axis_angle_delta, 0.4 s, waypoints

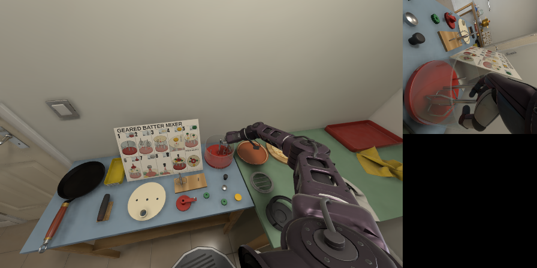R 564 -359 121, 52 -1 -85, 13 99 7, 11, tips 15 22 91, 15 54 91, 6 37 55, -8 36 49, -18 35 44. Base. Head -21 44. Camera 128 -33 703, 67 -25 -70, -36 -93 0

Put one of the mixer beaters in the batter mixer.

position: -0.2 0.0 0.1; gripper: 1.0; thumb: -0.1 0.2 -0.1; index: 0.0 0.2 0.1; middle: -0.1 0.0 0.7; ring: 0.0 -0.2 0.6; little: 0.1 -0.2 0.6
base: 0.0 0.0 0.0
